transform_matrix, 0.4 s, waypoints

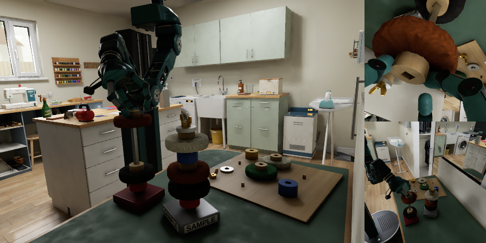R 212 -529 271, 54 -3 -84, 6 100 1, 39, tips 0 -49 153, 5 3 150, -24 14 152. Base. Camera 585 -1089 352, -38 91 -18, 92 38 -5
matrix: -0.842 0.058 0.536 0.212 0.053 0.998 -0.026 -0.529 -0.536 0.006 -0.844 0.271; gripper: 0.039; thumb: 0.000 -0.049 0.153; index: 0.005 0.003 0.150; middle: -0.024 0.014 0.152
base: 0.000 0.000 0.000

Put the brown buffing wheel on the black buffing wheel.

matrix: -0.843 0.059 0.535 0.212 0.052 0.998 -0.027 -0.529 -0.536 0.005 -0.844 0.202; gripper: 0.024; thumb: 0.000 -0.037 0.151; index: -0.003 -0.001 0.145; middle: -0.024 0.014 0.153
